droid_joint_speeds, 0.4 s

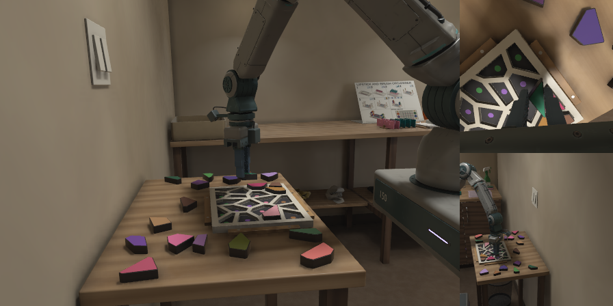R joints 0 38 -38 112 34 42 -31, 467 -228 62, 0 0 -100, -47 -88 0, 21. Torso joints 494. Base. Camera 494 641 288, 1 -98 -20, -100 0 -3

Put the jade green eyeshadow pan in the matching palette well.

[0.03, -0.16, 0.44, 0.06, -0.40, -0.14, -1.04, 0.87, 0.000, 0.000, 0.000, 0.000]
